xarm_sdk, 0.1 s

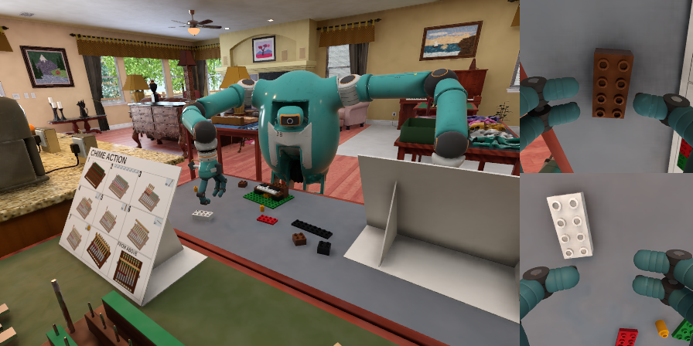R 550 -150 58, -1 1 -100, -100 2 1, 42, tips 0 -30 129, 12 29 131, -12 29 130. L 436 520 27, -1 -1 -100, 90 -44 0, 42, tips 0 30 129, 12 -29 130, -12 -29 130. Base. Camera 1238 314 436, -87 -36 -33, -37 93 -4
right.set_servo_cartesian([549.8, -150.0, 58.4, 179.2, 0.5, -91.2])
right.set_gripper_position(281)
right.move_thumb(0.0, -30.1, 129.4)
right.move_index(11.5, 28.9, 130.9)
right.move_middle(-11.5, 28.6, 130.3)
left.set_servo_cartesian([435.5, 519.9, 27.1, -179.9, 0.6, 63.9])
left.set_gripper_position(280)
left.move_thumb(0.0, 29.9, 129.0)
left.move_index(11.5, -28.8, 130.3)
left.move_middle(-11.5, -28.7, 130.4)
base.move(0.0, 0.0, 0.0)

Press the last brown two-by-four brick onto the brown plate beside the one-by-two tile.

right.set_servo_cartesian([577.6, -172.2, 45.4, 179.9, 0.4, -88.2])
right.set_gripper_position(283)
right.move_thumb(0.0, -30.5, 129.4)
right.move_index(11.5, 29.0, 130.8)
right.move_middle(-11.5, 28.5, 130.2)
left.set_servo_cartesian([435.4, 519.7, 26.9, -179.9, 0.5, 63.9])
left.set_gripper_position(282)
left.move_thumb(0.0, 29.8, 129.7)
left.move_index(11.5, -28.9, 130.2)
left.move_middle(-11.5, -28.8, 130.3)
base.move(0.0, 0.2, 0.0)
